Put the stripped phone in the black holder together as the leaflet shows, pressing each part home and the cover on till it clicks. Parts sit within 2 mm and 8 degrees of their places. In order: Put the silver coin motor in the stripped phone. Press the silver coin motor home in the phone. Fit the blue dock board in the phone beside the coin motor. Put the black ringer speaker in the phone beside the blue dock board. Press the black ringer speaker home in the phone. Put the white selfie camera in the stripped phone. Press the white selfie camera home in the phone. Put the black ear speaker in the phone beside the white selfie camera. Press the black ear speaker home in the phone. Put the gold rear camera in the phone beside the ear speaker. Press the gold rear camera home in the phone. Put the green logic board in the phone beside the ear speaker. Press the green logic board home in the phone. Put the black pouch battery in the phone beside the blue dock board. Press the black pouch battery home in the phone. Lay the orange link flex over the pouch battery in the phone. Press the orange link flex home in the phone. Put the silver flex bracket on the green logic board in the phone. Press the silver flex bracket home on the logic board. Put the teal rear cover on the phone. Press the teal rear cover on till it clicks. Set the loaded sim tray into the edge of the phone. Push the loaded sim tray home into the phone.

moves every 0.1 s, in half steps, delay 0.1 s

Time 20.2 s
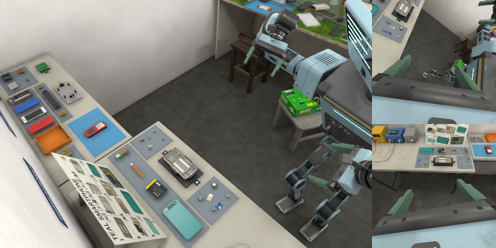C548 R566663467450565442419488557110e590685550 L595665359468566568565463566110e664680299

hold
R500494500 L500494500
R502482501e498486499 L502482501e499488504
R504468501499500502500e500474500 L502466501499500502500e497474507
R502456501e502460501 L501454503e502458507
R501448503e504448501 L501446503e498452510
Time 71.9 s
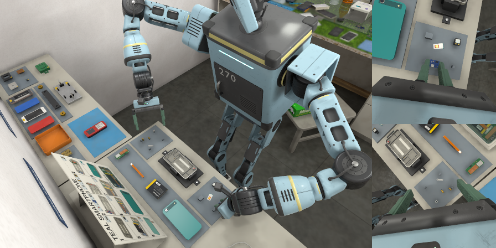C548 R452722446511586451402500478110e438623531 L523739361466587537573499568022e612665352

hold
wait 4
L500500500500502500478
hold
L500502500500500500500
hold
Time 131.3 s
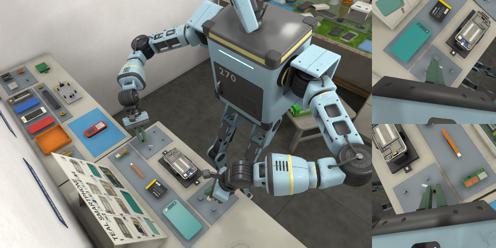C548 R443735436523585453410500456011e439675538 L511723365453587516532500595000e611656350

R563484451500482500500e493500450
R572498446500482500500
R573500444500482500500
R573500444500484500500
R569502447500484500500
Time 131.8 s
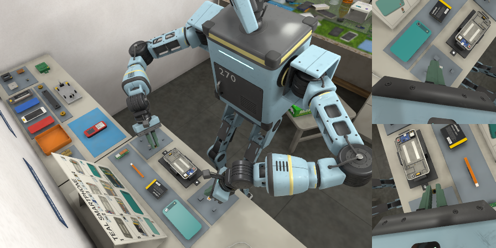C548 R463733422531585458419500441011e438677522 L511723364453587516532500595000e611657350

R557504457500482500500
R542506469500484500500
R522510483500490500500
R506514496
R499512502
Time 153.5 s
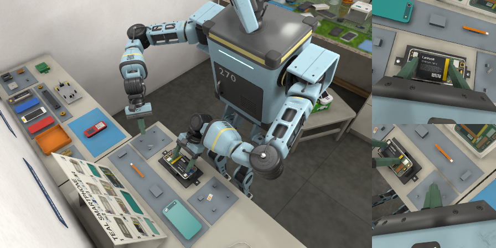C548 R445723437511586450402500478000e436663541 L485737404459583462432500573080e558678368

L500500500
L502492501
L502490501
L500492500
hold
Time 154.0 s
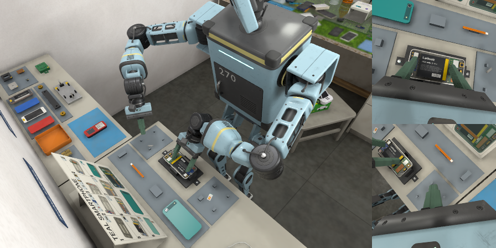C548 R445723437511586450402500478000e436663541 L485736404459583462432500574080e558678368

hold
hold
L500500500500500500460
L500500500500500500460
L500500500500500500460
L500500500500500500472
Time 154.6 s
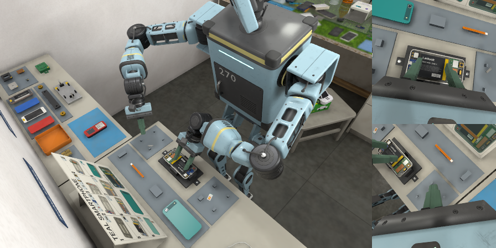C548 R445723437511586450402500478000e436663541 L485735404459583462432500574043e558678368

hold
hold
L500504500
L500510500
L500516500e497502501
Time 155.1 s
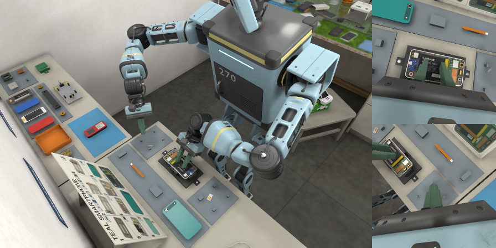C548 R445723437511586450402500478000e436663541 L485736404459583462432500574030e558678368

L502516501
L502520501
L502526501
L502526501
hold
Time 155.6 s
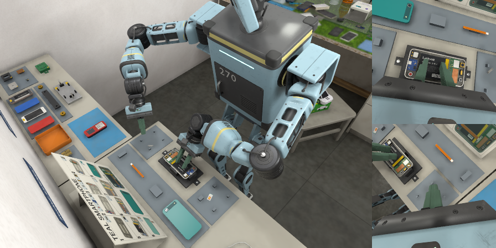C548 R445723437511586450402500478000e436663541 L485737404458582461432500573030e557678368

hold
hold
hold
R495506479502492501522 L500504500
R492514459502484501500 L503482497
R488520436502476501500 L511454483503506497500
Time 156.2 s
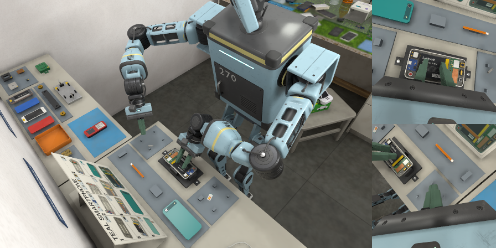C548 R444725434513587452404500474012e435664536 L485737404459583462432501573030e557678368

R489522423504472501500 L521436461503514499500
R489528417504472501500 L537458441501520498500e571452448
R487532416501472503500 L547482426501522496500
R488532418501472503500 L550492418501524496500
R488530425503472503500 L550492418501524496500
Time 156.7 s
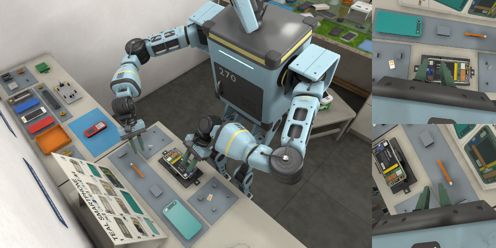C548 R441732413524588458414500450022e438670508 L494726390456584470445501583030e578667355

R489526438503474503500 L549490420501524496500
R493522457501476503500 L549490422501524496500e600464480
R495520479501484503500 L545492427501524496500e590464487
R498516495 L539494436501522496500
R499512504500498500500 L531496452501520496500
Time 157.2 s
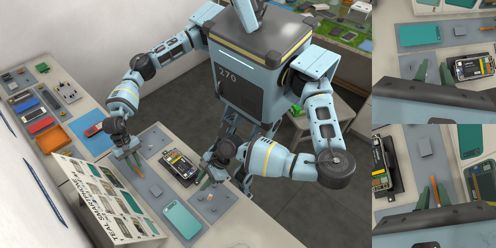C548 R440738400530589466426500433022e445673492 L507723369452586482465500594030e604658350

R497504501 L520496471501516496500
L508500484499510497500
hold
L500502500500500500500
hold
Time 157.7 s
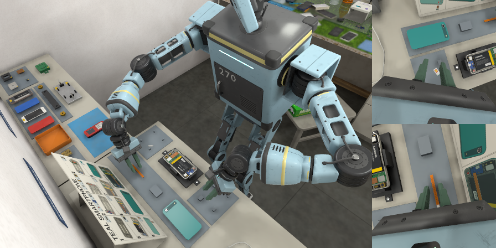C548 R439739401531589466426500433022e445673491 L511723363452587487475500597030e608657350

hold
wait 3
R500512504500498500494
R500524506
R500524504501498498500
R500516500
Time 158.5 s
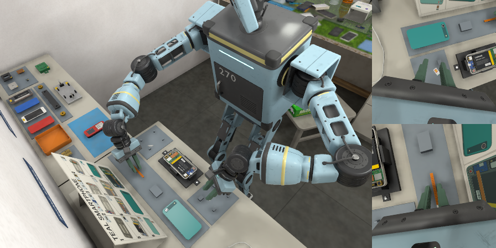C548 R439743402531589466427500432016e446675491 L511723363452587487475500597030e608657350

R500508500
hold
hold
hold
R500500500502500501491
hold
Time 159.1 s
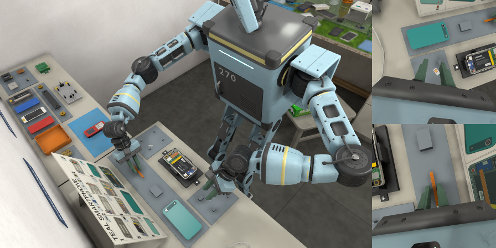C548 R439744402532589467427501432008e446675491 L511723363452587487475500597030e608657350

R501500498500500500500
hold
R500494500500500500497
R500480500
R510462502
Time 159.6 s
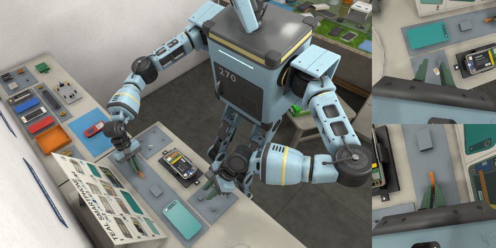C548 R439742401531589467427501432007e446674491 L511723363452587487475500597030e608657350

R529450502
R550458504
R575480505
R589498508e490494522
R592502507e492494514
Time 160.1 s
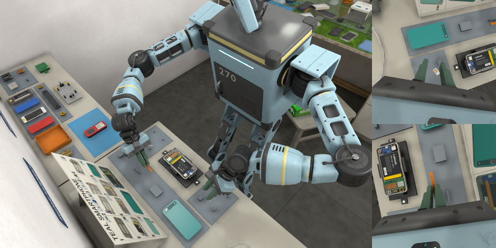C548 R455734403531589467427500432007e442670497 L511723363452587487475500597030e608657350

R590500506
R592502507
R592502507
R590502506
R581502505500500500500
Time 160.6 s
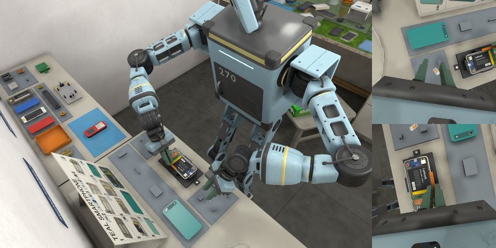C548 R480734405531589467427501432007e442670497 L511723363452587487475500597030e608657350

R567500504
R544504504
R521512501
R506512500
hold
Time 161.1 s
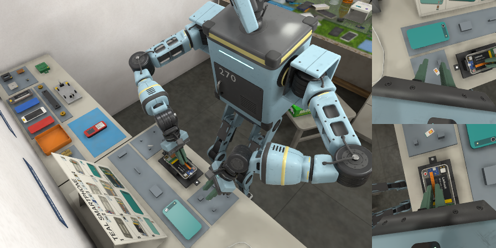C548 R491736406532589467427501432007e443672494 L511723363452587487475500597030e608657350

hold
R500500500
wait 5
R497506501
R497512503498500499500
R497512503
R499508502
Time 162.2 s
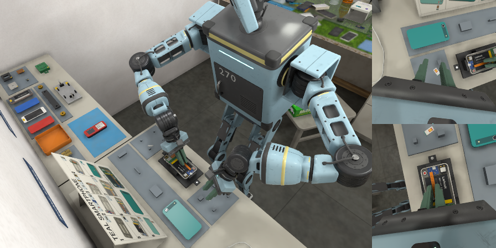C548 R490737406532589466427500432007e443673495 L511723363452587487475500597030e608657350

hold
hold
R500502500500500500504
hold
hold
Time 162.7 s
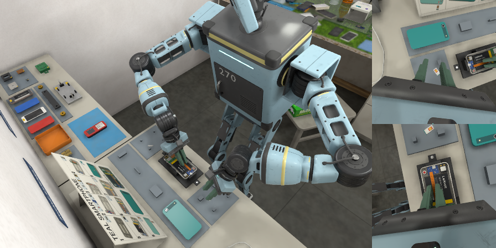C548 R490738406532588466427500432011e443673495 L511723363452587487475500597030e608657350

R500496500
R500492500
R500492500
R500496500
hold
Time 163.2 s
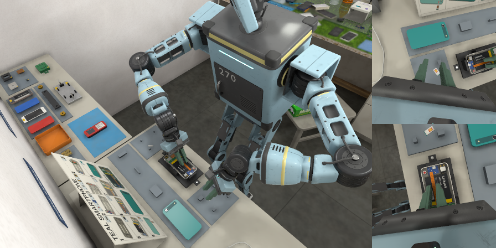C548 R490737407532588466427500432011e443672495 L511723363452587487475500597030e608657350

hold
R500500500500500500489
hold
hold
hold
hold
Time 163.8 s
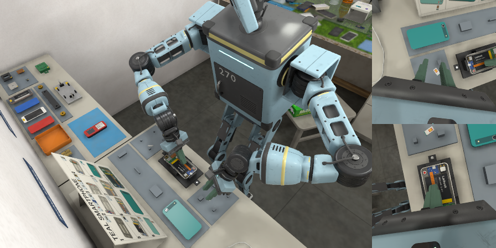C548 R490736407532588466427500432000e443672495 L511723363452587487475500597030e608657350

R501504498
R503510499
R503514499
R500514500
R500518500
R500520500
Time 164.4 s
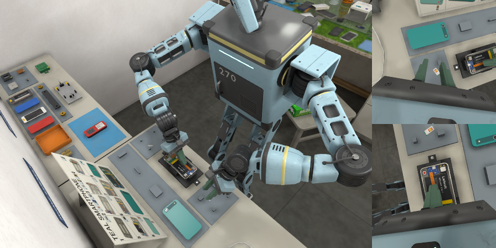C548 R491738406532588465427500432000e443673495 L511723363452587487475500597030e608657350

R500520500
hold
hold
R499500502502500501533
R493482506502504501500
R471476521500514500500
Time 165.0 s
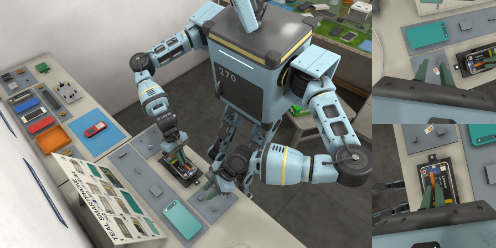C548 R490737407532588466426500433022e443673496 L511723363452587487474500597030e608657350

R442480540500524500500e475478559
R429492552501532498500e474482574
R426498553498534499500
R428502554498534499500
R429500552498532499500
